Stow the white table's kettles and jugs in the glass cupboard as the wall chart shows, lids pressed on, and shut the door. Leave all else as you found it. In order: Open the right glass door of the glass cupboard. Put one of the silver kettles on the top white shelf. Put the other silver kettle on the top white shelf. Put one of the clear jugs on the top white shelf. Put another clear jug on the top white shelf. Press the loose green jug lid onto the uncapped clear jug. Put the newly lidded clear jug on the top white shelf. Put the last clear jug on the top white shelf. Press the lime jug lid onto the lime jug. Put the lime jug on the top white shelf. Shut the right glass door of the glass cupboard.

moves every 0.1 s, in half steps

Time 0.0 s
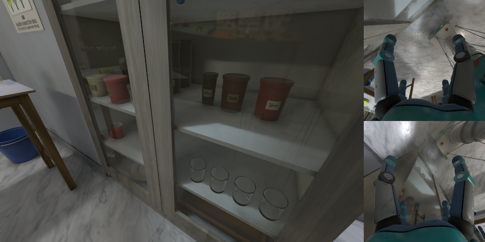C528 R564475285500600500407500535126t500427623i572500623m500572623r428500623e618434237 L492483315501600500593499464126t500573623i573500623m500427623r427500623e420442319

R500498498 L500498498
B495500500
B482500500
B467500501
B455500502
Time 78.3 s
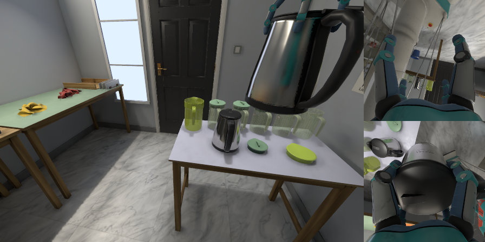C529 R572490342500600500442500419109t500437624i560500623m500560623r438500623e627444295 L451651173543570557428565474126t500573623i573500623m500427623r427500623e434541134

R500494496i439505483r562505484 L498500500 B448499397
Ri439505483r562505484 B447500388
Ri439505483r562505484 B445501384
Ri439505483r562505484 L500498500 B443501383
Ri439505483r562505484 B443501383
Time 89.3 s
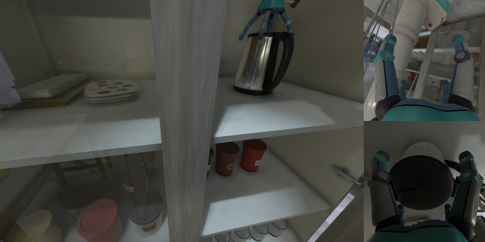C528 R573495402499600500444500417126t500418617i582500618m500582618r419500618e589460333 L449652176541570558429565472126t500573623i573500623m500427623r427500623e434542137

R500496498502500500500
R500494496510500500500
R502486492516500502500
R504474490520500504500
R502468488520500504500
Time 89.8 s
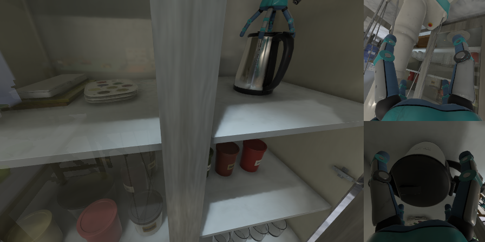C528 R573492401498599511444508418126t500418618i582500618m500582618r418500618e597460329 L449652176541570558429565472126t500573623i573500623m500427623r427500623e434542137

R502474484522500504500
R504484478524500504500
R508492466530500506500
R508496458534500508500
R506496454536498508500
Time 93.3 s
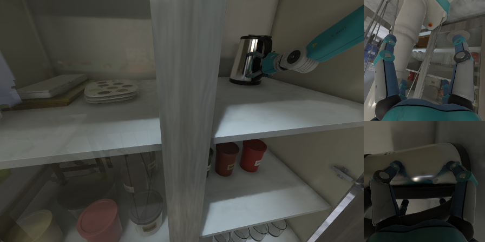C528 R586521430481518596433569474110t500438623i561500624m500561623r436500622e611467322 L449652176541570559429565472126t500573623i573500623m500427623r427500623e434543138

R515498568e458534532
R513498556
R510496536r503500501
R506498514
hold
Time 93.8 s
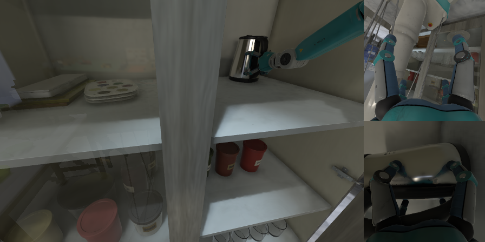C528 R588521442481519596433569474111t500438623i561500624m500562623r436500623e603474327 L449652176541570558429565472126t500573623i573500623m500427623r427500623e434542137

Rr503500501
Rr504500501
hold
R502498500
hold
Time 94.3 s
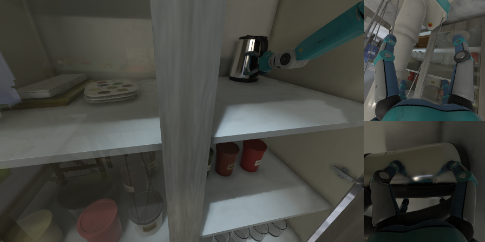C528 R588521442481519596433569474111t500438623i561500624m500562623r438500623e603474327 L449652176541570558429565472126t500573623i573500623m500427623r427500623e434542137

hold
hold
R506494478498500500500t500499500i502500500m500501500r501500501
R510490452t500497500i504500500m500503500r498500501
R513484428r496500500
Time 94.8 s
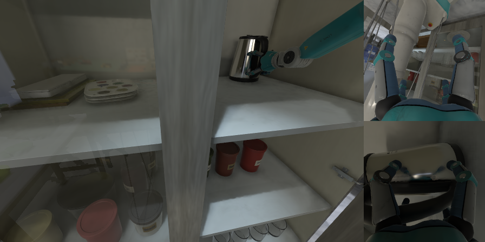C528 R590520437482519596433569473113t500437623i563500624m500563623r439500624e607470324 L449652176541570558429565472126t500573623i573500623m500427623r427500623e434542137

R511482412498500498500t500497500i504500500m500504500r495500499
R497480408496500498500t500496500i504500500m500504500r495500499
R477478410494500500500t500497500
R449476422490498500500t500494500i506500500m500506500r493500500
R431474435488498498500t500498500i503500500m500503500r496500500
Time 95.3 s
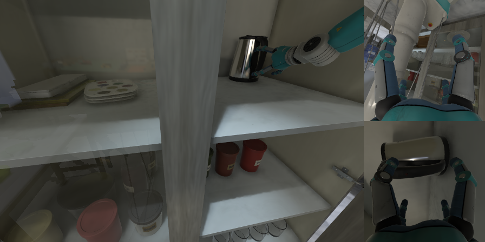C528 R588516416483523596433569471123t500432623i568500623m500568623r433500623e619457312 L449652176541570558429565472126t500573623i573500623m500427623r427500623e434542137

R419474445488500498500t500493498i508500498m500508498r492500498
R416476451488500498500t500497499i502500499m500503499r497500499
R420478455488498496500t500491496i508500496m500508496r492500496
R428480461490498496500t500499499i501500499m500501499r498500499
R444484467492500498500t500494496i507500496m500507496r493500496
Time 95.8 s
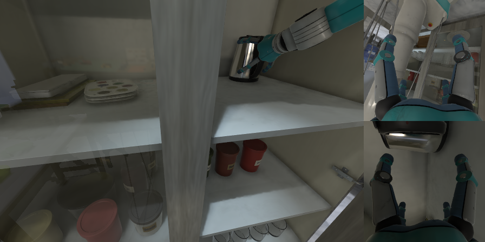C528 R567510403482534592435567463126t500423621i576500621m500576621r424500621e620453309 L449652176541570558429565472126t500573623i573500623m500427623r427500623e434542137

R458488478494500500500
R478494488496500500500
R492496496t500498499
hold
hold
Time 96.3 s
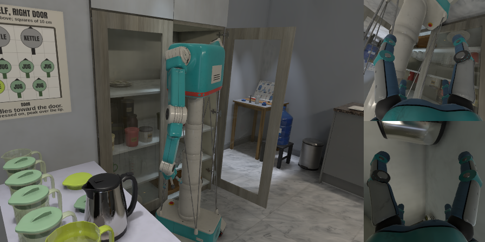C516 R473539830440538571463566434126t500418618i581500618m500581618r419500618e568483783 L487682583507570571452565441126t500573623i573500623m500427623r427500623e493573541

hold
B496500503
B488500509
R505496499 B479500516
B470500522
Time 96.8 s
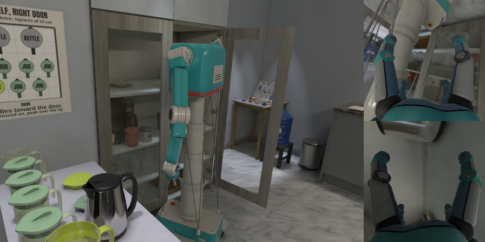C516 R472539828438538569465566433126t500418618i581500618m500582618r418500618e570483783 L493682580505570571454565440126t500573623i573500623m500427623r427500623e500573539

R508494495 B462500528
L504498498 B455501535
B448501542
R500498500 B442500550
B437500557
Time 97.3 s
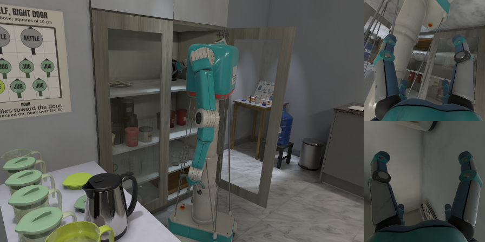C516 R477539814432538563471566430126t500418618i581500618m500582618r418500618e579483778 L520682570499570572459565436126t500573623i573500623m500427623r427500623e535573529

B433500561
R500498500 B431499567
B429498571
R499498499 B429497573
B429497572
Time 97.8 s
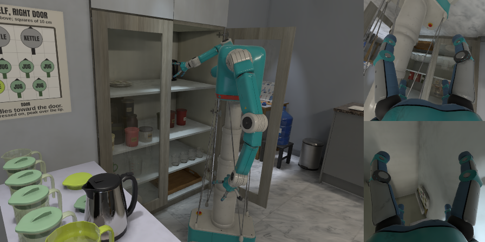C516 R485539790422537550484566426126t500418618i581500618m500582618r418500618e590483773 L571682557486570570472565430126t500573623i573500623m500427623r427500623e589573520

L501498501 B431496571
R498498501 B434496568
B439495564
B444495558
R498500501 B450495549
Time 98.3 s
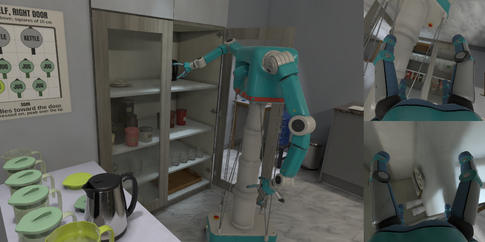C516 R489538765414537534498566424126t500418618i581500618m500582618r418500618e595483769 L619682554473570566485565425126t500573623i573500623m500427623r427500623e643573520

B456495540
R499500503 B464495532
B473495522
R498498501 L496498500 B483495511
R498500501 B492494501
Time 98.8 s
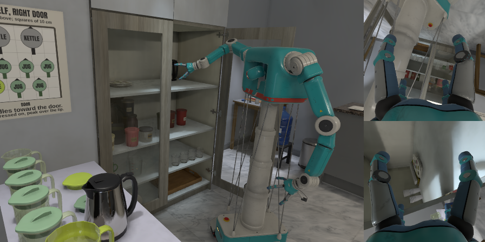C516 R493538752411537525506566425126t500418618i581500618m500582618r418500618e598483767 L644682555466570563493565424126t500573623i573500623m500427623r427500623e671573524

R496500502
hold
hold
hold
hold
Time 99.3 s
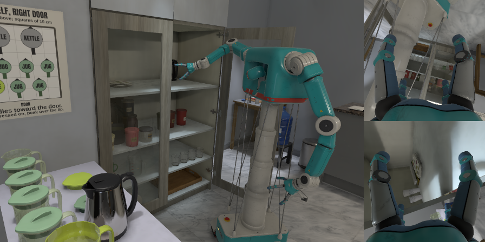C516 R493539752411538525507566425126t500418618i581500618m500582618r418500618e599483767 L644682555466570563493565424126t500573623i573500623m500427623r427500623e671573524

hold
hold
hold
hold
R528496498 B500500500
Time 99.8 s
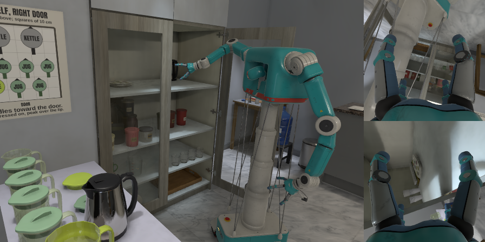C516 R494539753411537525506566425126t500418618i581500618m500582618r418500618e599483767 L644682555466570563493565424126t500573623i573500623m500427623r427500623e671573524

R552498492
R576494483499500498500
R582494467499500494500
R562490441496500487500
R539486416494500478500
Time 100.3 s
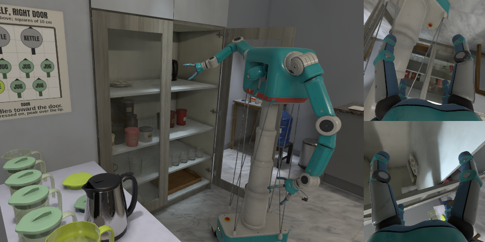C516 R511538745413542525509564424126t500418618i581500618m500582618r418500618e610479768 L644682555466570563493565424126t500573623i573500623m500427623r427500623e672573524

R522484405492500475500
R515484399493500472500
R513484398493500472500
R513484398491500473500
R514482400491502473500e414494471
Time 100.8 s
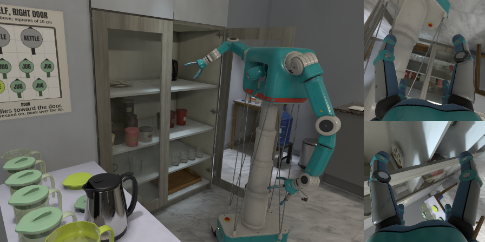C516 R516534718426564521524554420126t500418618i581500618m500582618r418500618e596481765 L644682555466570563493565424126t500573623i573500623m500427623r427500623e671573524

R514482400491502473500
R513482398493500472500
R513484398491500473500
R514484400491500473500
R514484400491500473500
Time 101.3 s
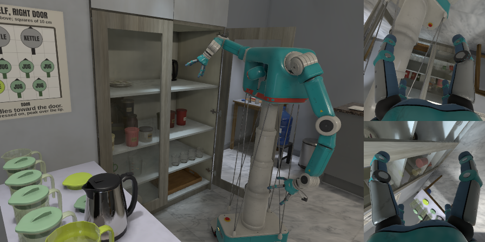C516 R520530691444581516536541416126t500418618i581500618m500582618r418500618e572478752 L644682555466570563493565424126t500573623i573500623m500427623r427500623e671573524

R513484398491500473500
R513482398492500475500
R514484400492500475500e443484414
R514482400491500473500
R514482400491500473500
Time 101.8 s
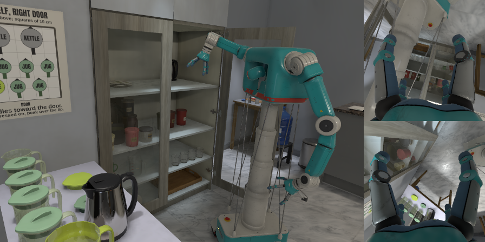C516 R524527664466593510544525414126t500418618i581500618m500582618r418500618e555474731 L644682555466570563493565424126t500573623i573500623m500427623r427500623e671573524

R513484398491500473500
R513484398492500475500
R512484401492500475500
R512484405492500475500
R512486414493500477500
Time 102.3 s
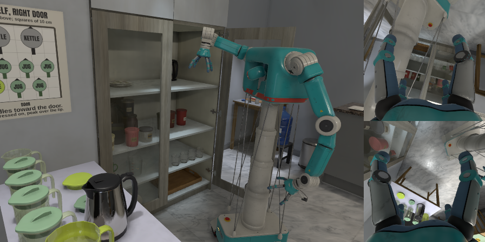C516 R528523636490599503548508412126t500418618i581500618m500582618r418500618e546475707 L644682555466570563493565424126t500573623i573500623m500427623r427500623e671573524

R511488430494500483500e492500437
R507490450496500487500
R506494475
hold
hold
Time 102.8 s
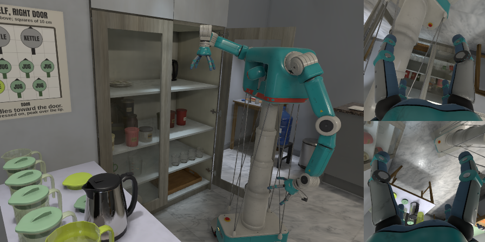C516 R530522625500600500548500412126t500418618i581500618m500582618r418500618e544475696 L644682555466570563493565424126t500573623i573500623m500427623r427500623e671573524

hold
hold
R500498500 B502500504
B507500511
B512500521
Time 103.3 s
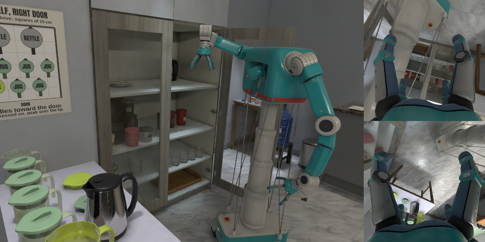C516 R529521625500600500548500412126t500418618i581500618m500582618r418500618e543475696 L643682555466570563493565424126t500573623i573500623m500427623r427500623e671573524

B516500531
R496498497 B520501540
R501498497 B525502549
L503498501 B530503555
B534504560
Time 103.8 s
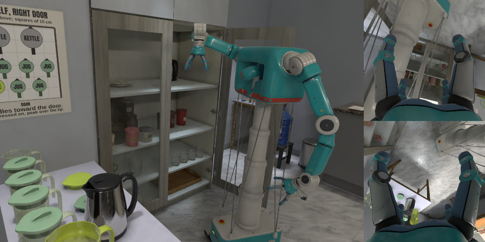C516 R520521611500600500558500418126t500418618i581500618m500582618r418500618e523475680 L641682555459570559502565424126t500573623i573500623m500427623r427500623e672573527

B538504565
B541506569
B544507570
R499498496 B547508568
B549509567
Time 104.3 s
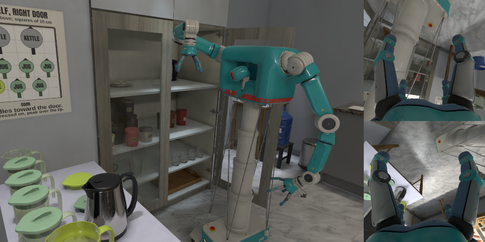C516 R506522571500600500579500439126t500418618i581500618m500582618r418500618e490475642 L638682553444570544524565428126t500573623i573500623m500427623r427500623e675573535

B550510568
B551511567
B552512565
B552513566
B551515566
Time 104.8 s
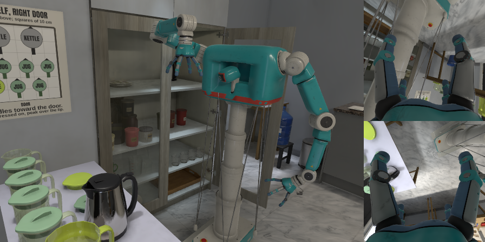C516 R501522526500600500594500466126t500418618i581500618m500582618r418500618e465475589 L632682549433570525545565439126t500573623i573500623m500427623r427500623e674573544

B550516564
B549518561
B549520558
B548521555
B546521552
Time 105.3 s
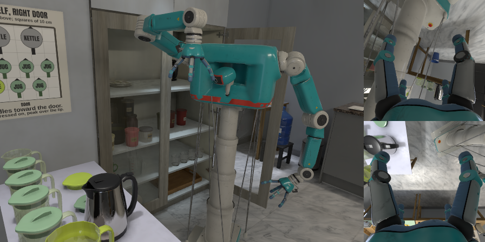C516 R509522484500600500600500495126t500418618i581500618m500582618r418500618e456475534 L628682545429570504561565454126t500573623i573500623m500427623r427500623e669573552

L502498501 B544523548
B542524541
L501498498 B539525535
B535525530
B531526523
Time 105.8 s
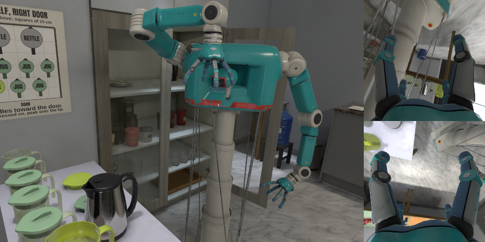C516 R523522455500600500599500517126t500418618i581500618m500582618r418500618e461475492 L626682540429570489569565469126t500573623i573500623m500427623r427500623e664573556

L500498500 B526527514
B521527506
R500498503 B515528499
B510529492
hold
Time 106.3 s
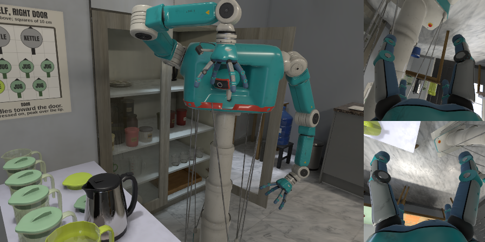C516 R530522443500600500597500525126t500418618i581500618m500582618r418500618e464475474 L625682537431570482572565475126t500573623i573500623m500427623r427500623e662573556

hold
hold
R500498500
hold
hold
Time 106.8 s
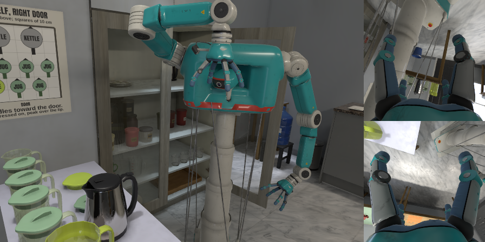C516 R527522444500600500598500522126t500418618i581500618m500582618r418500618e462475477 L625682534430570485571565473126t500573623i573500623m500427623r427500623e662573553

hold
R480514502 B500500500
R459532502500502500500
R438548502
R423556501500502500500
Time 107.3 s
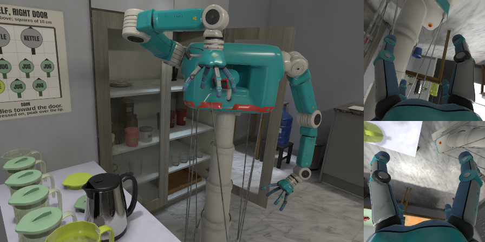C516 R519528444500600500598500521126t500418618i581500618m500582618r418500618e455479479 L625682535430570485571565473126t500573623i573500623m500427623r427500623e662573553

R418562504500502500500
R418562504500504500500
R418562504e440526532
R418564504500502500500
R418564504500502500500
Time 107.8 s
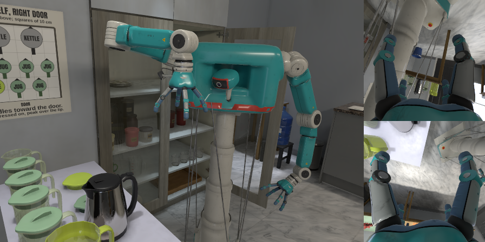C516 R497545445500600500598500519126t500418618i581500618m500582618r418500618e437487487 L625682534430570485571565473126t500573623i573500623m500427623r427500623e662573553

R416564502501504501500
R418562501
R419562503500502500500
R418562504500502500500
R416562502499504501500
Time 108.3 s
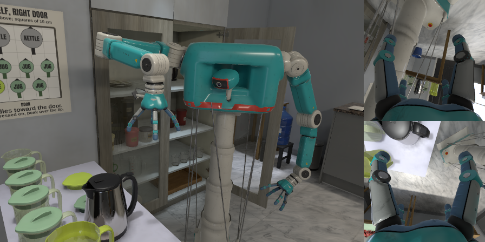C516 R475563445500600501599500517126t500418618i581500618m500582618r418500618e425496497 L625682534430570485571565473126t500573623i573500623m500427623r427500623e663573553

R416562502
R416564502500502500500e476522530
R418564501500502500500e479518530
R418562501500504500500
R418562504
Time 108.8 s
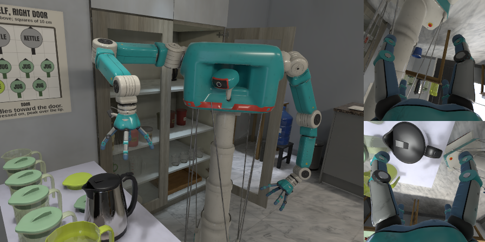C516 R453581445500600500599500514126t500418618i581500618m500582618r418500618e419502505 L625682534430570485571565473126t500573623i573500623m500427623r427500623e662573553

R419562503500502500500
R422560503500502500500
R429554502499504501500
R443542503
R459530502
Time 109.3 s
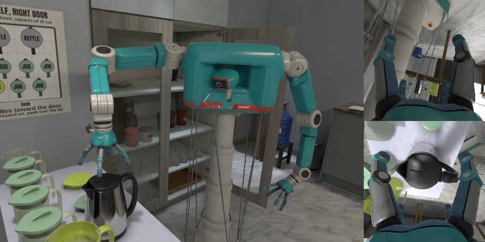C516 R434595446500600500599500511126t500418618i581500618m500582618r418500618e417510509 L625682534430570485571565473126t500573623i573500623m500427623r427500623e662573553

R479514500500500500500
hold
hold
hold
hold
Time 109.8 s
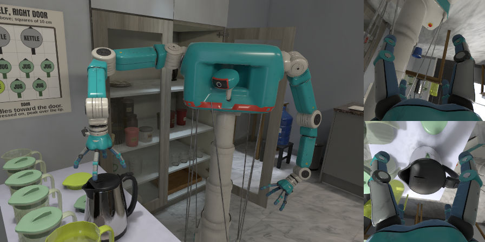C516 R430598446500600500599500511126t500418618i581500618m500582618r418500618e417511509 L625682534430570485571565473126t500573623i573500623m500427623r427500623e662573553

R504504499500508500500
R509512495500518500500
R515518492500526500500
R517522492500528500500
R512538495500520500500e514520485
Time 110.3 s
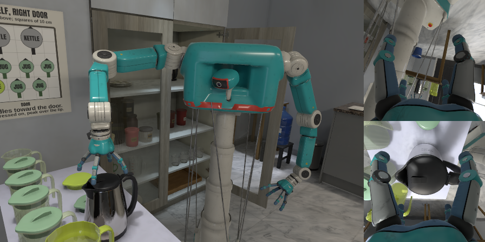C516 R433602444500600500600500494126t500418618i581500618m500582618r418500618e419514507 L625682534430570485571565473126t500573623i573500623m500427623r427500623e662573553

R504550499500510500500e515526484
R501548501
R501540501t500505504i495500503m500496503r505500503
R501534501t500513505i487500505m500488505r512500505
R500528500m500488505r512500505
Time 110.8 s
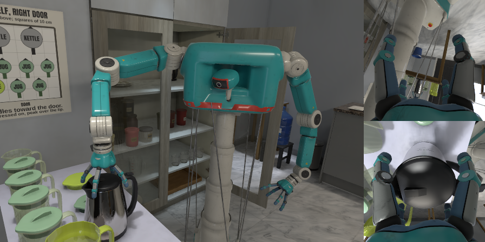C516 R434614444500600501599500490126t500421619i580500619m500580619r420500619e422521504 L625682534430570485571565473126t500573623i573500623m500427623r427500623e663573553

R500516500t500510502i489500503m500488503r511500503
R500504500t500504501i488500501m500490501r511500501
Ri487500500m500487500r513500500
Rt500501500i488500500m500488500r512500500
Rt500505500i502500500m500488500r499500500
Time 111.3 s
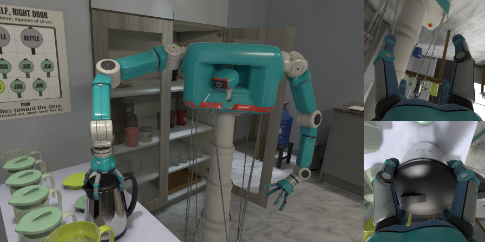C516 R434617444500600500600500490114t500433623i563500622m500561623r437500622e423523504 L625682534430570485571565473126t500573623i573500623m500427623r427500623e663573553

Rt500508501i500500501m500498501r503500501
Rt500514503i473500501m500476501r526500501
Rt500530503i450500494m500454494r550500494
Rt500543499i436500483m500437481r564500482
Rt500543498
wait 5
R501474501
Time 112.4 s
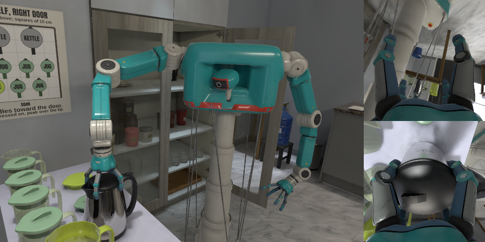C516 R433617444500600500600500490109t500436624i561500623m500559623r439500623e423522504 L625682534430570485571565473126t500573623i573500623m500427623r427500623e663573553

R503446500
R500416497
R506396500500496500500
R514388498500490500500e484436512
R523392496500486500500e490440507
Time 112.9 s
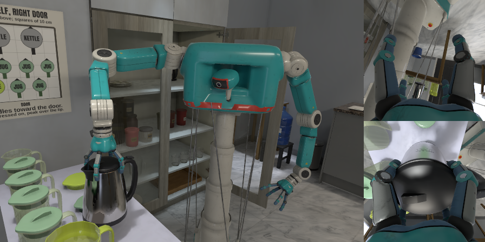C516 R435596444500600500600500494109t500436624i561500623m500559623r439500623e418510507 L625682535430570485571565473126t500573623i573500623m500427623r427500623e662573553

R527396494500482500500e493448507
R530396495501478499500i438501483m499439481r562501482e497454505
R532392493501478499500i438501483m499439481r562501482e500452503
R532394493501478499500i438501483m498439481r562501482e503454500
R532396493500478500500i438501483m498439481r562501482
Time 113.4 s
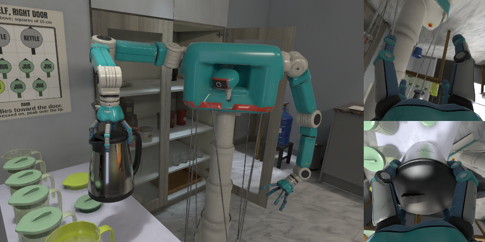C516 R442572442500600500599500511109t500436624i561500623m500559623r439500623e418497508 L625682534430570485571565473126t500573623i573500623m500427623r427500623e662573553

R532396493500478500500i438501483m498439481r562501482
R532396493500478500500i438502483m498439481r562502482
R530396495501478499500i438502483m498439481r562502482
R531396496501480499500i438502483m498439481r562502482
R532396493500480500500i438502483m498439481r562502482
